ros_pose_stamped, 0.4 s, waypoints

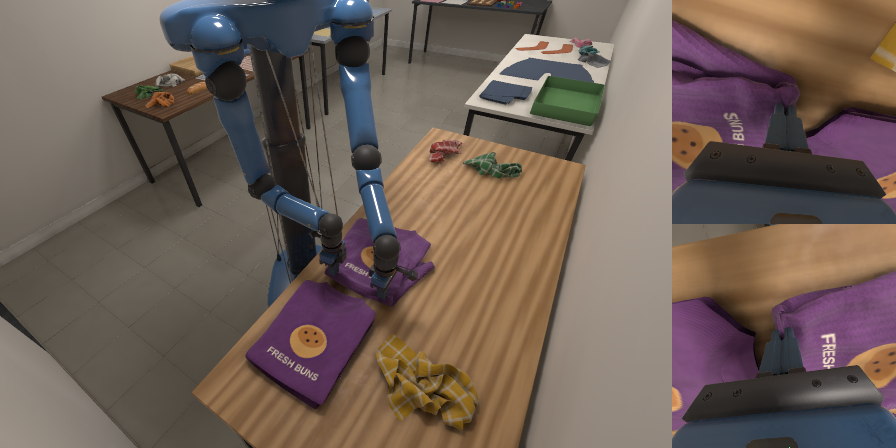R 432 -77 839, 0 0 -100, -49 87 0, 5. L 599 15 839, 0 0 -100, 48 -88 0, 4. Base. Camera 1129 -422 1798, -65 34 -68, 49 87 -4
right_pose: {position: {x: 0.4317, y: -0.0775, z: 0.8394}, orientation: {x: -0.251, y: 0.968, z: 0.000, w: 0.001}}
right_gripper: {position: 0.0047}
left_pose: {position: {x: 0.5988, y: 0.0150, z: 0.8388}, orientation: {x: 0.968, y: 0.249, z: 0.000, w: 0.001}}
left_gripper: {position: 0.0039}
base: {forward: 0.0000, left: 0.0000, turn_left: 0.000}

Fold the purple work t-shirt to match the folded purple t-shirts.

right_pose: {position: {x: 0.4336, y: -0.0809, z: 0.8383}, orientation: {x: -0.251, y: 0.968, z: 0.013, w: 0.000}}
right_gripper: {position: 0.0257}
left_pose: {position: {x: 0.6007, y: 0.0115, z: 0.8382}, orientation: {x: 0.968, y: 0.249, z: -0.001, w: -0.012}}
left_gripper: {position: 0.0259}
